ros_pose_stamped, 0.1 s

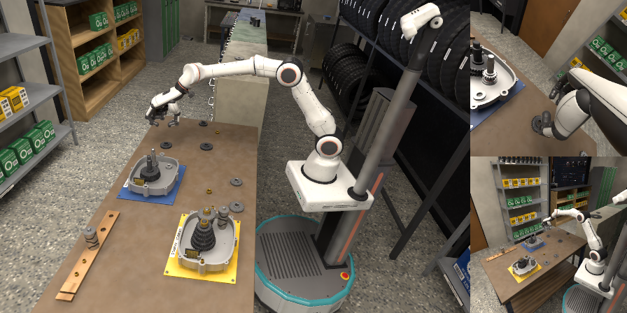R 786 -221 135, 3 3 -100, 100 0 3, 21, tips 24 37 155, 24 97 156, 9 62 105, -14 57 93, -30 55 84. Base. Camera 703 1017 839, -18 -80 -57, -98 15 10
pose: {position: {x: 0.7857, y: -0.2208, z: 0.1347}, orientation: {x: -0.705, y: -0.709, z: -0.021, w: 0.002}}
gripper: {position: 0.0210}
thumb: {thumb_x: 0.0240, thumb_y: 0.0368, thumb_z: 0.1546}
index: {index_x: 0.0238, index_y: 0.0965, index_z: 0.1562}
middle: {middle_x: 0.0092, middle_y: 0.0618, middle_z: 0.1049}
ring: {ring_x: -0.0140, ring_y: 0.0568, ring_z: 0.0934}
little: {little_x: -0.0305, little_y: 0.0554, little_z: 0.0845}
base: {forward: 0.0000, left: 0.0000, turn_left: 0.000}

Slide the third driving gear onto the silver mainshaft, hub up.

pose: {position: {x: 0.7754, y: -0.2721, z: 0.1224}, orientation: {x: -0.747, y: -0.665, z: -0.015, w: -0.007}}
gripper: {position: 0.0209}
thumb: {thumb_x: 0.0239, thumb_y: 0.0370, thumb_z: 0.1546}
index: {index_x: 0.0238, index_y: 0.0965, index_z: 0.1561}
middle: {middle_x: 0.0093, middle_y: 0.0618, middle_z: 0.1045}
ring: {ring_x: -0.0141, ring_y: 0.0573, ring_z: 0.0930}
little: {little_x: -0.0296, little_y: 0.0554, little_z: 0.0840}
base: {forward: -0.0001, left: 0.0000, turn_left: 0.000}
